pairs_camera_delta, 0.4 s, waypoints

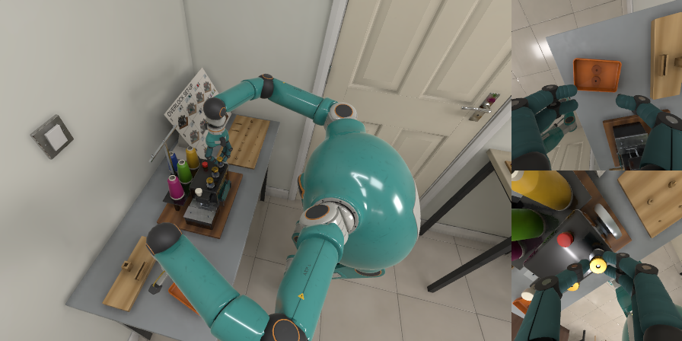R -144 -46 1012, -4 66 75, 77 -46 44, 18, tips 0 -18 146, 12 17 147, -12 17 147. L -205 303 720, -5 66 75, -87 -40 30, 50, tips 0 34 131, 12 -33 132, -12 -33 132. Base. Camera 918, 4 -66 -75

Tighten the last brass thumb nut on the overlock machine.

R: position x=+0 y=-1 z=+1 rotation rx=-1.9 ry=+32.4 rz=+36.7 grip=-18 thumb thumb_x=+0 thumb_y=+18 thumb_z=-8 index index_x=+0 index_y=-12 index_z=-5 middle middle_x=+0 middle_y=-14 middle_z=-6 | L: position x=+1 y=-1 z=+0 rotation rx=-0.1 ry=-0.2 rz=-0.2 grip=-1 thumb thumb_x=+0 thumb_y=+0 thumb_z=+0 index index_x=+0 index_y=+0 index_z=+0 middle middle_x=+0 middle_y=+0 middle_z=-1 | base forward=+0 left=+0 turn_left=+0.0
